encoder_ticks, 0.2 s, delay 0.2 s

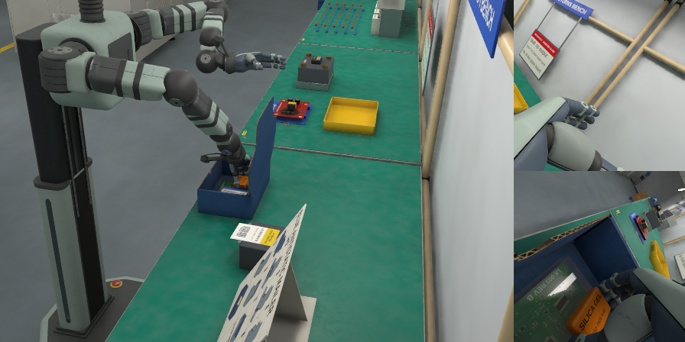R joints 88 -7 38 75 1 -3 -93, 447 118 34, 15 0 -99, -2 100 0, 55, tips 12 6 104, 18 74 105, 3 74 105, -10 74 102. L joints 97 54 78 138 48 93 55, 523 182 406, 88 -48 0, -48 -88 -1, 81, tips 13 11 103, 18 -89 104, 3 -89 105, -10 -90 102. Torso joints 835. Base. Camera 874 -1457 940, -20 86 -47, 97 24 2
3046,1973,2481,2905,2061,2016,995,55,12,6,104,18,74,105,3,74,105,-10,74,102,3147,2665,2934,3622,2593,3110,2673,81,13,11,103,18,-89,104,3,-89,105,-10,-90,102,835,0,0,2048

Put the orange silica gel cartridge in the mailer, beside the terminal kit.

3045,1974,2479,2904,2061,2015,994,41,13,12,104,18,71,105,3,72,105,-10,72,102,3147,2665,2934,3622,2592,3110,2672,81,13,11,102,18,-89,104,3,-89,105,-11,-90,102,835,0,0,2048
